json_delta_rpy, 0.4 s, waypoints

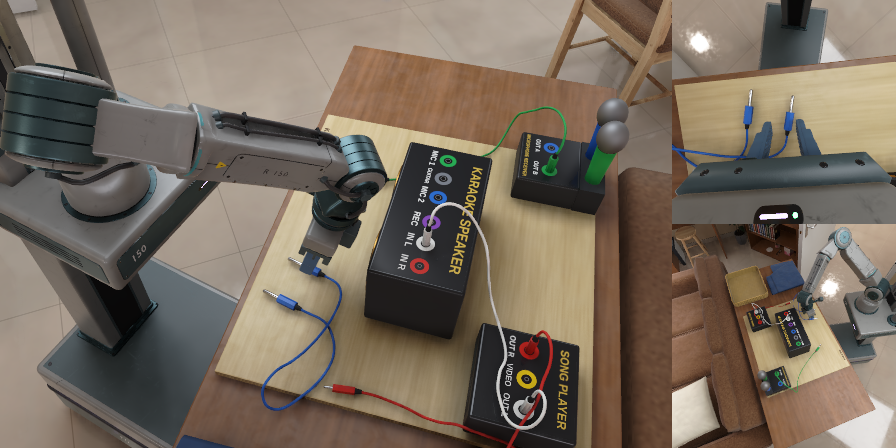R 460 33 68, -28 -7 -96, -22 98 -1, 34. Base. Camera 769 -446 845, -31 55 -77, 87 49 0

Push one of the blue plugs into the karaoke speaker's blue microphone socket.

{"arm": {"position": {"x": -3.3, "y": 6.6, "z": -24.3}, "rotation": {"roll": 0.1, "pitch": 1.1, "yaw": -0.2}}}
